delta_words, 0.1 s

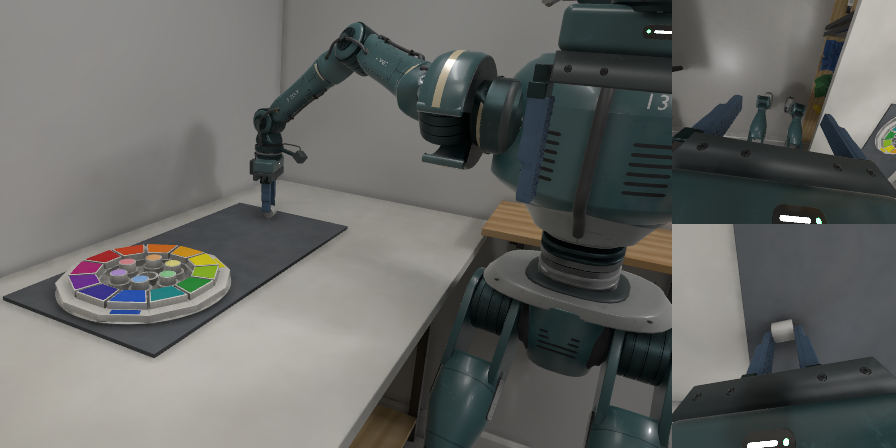R -141 397 1265, 1 100 -2, -16 -1 -99, 29. L 198 88 343, 0 100 0, -85 0 52, 110. Base. Camera 1215, 2 32 95, 100 -7 0

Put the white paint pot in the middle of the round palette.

R up 1 close 29 B500500500
